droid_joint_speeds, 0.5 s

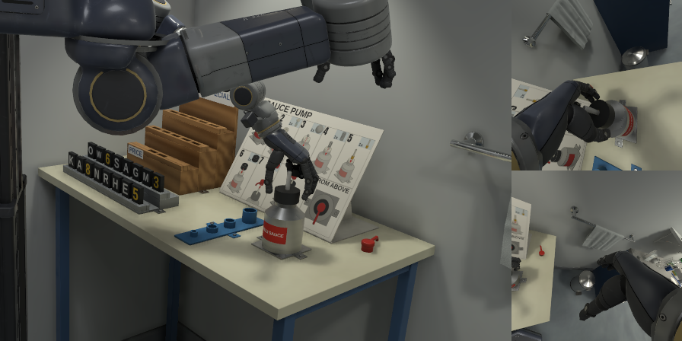R joints 2 111 -73 79 71 -101 73, 491 62 435, 0 0 -100, 100 0 0, 96, tips 15 -12 123, 21 106 124, 4 106 125, -13 107 122, -28 104 102. L joints 73 97 -118 103 85 -24 8, 470 299 140, 0 0 -100, -91 41 0, 67, tips 15 -6 125, 24 -88 125, 7 -88 126, -10 -40 66, -22 -39 59. Torso joints 628. Base. Camera 68 -1006 589, 23 93 -29, 97 -21 8

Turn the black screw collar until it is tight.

[0.00, 0.00, 0.00, 0.00, 0.00, 0.00, 0.00, 0.00, 0.000, 0.000, 0.000, 0.000, 0.000, 0.000, 0.000, 0.000, 0.000, 0.000, 0.000, 0.000, 0.000, 0.000, 0.000, -0.04, -0.39, 0.27, 0.28, -1.41, -1.03, 2.00, 0.30, 0.000, 0.000, 0.000, 0.000, 0.000, 0.000, 0.000, 0.000, 0.000, 0.000, 0.000, 0.000, 0.000, 0.000, 0.000, -0.001, 0.000, 0.000, 0.000]
